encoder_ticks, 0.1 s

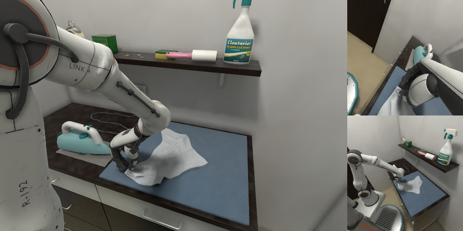R joints 49 8 128 29 65 -141, 407 -201 39, 1 -1 -100, 73 68 0, 10, tips 21 51 176, 33 82 178, 9 83 177, -14 58 88, -31 56 81. Torso joints 495. Camera -129 -153 578, 77 -37 -51, -43 -90 0
2609,2137,3505,2377,2788,441,10,21,51,176,33,82,178,9,83,177,-14,58,88,-31,56,81,495

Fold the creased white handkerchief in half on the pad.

2615,2110,3487,2342,2830,462,31,21,40,176,34,93,178,9,93,177,-14,58,91,-31,56,84,495
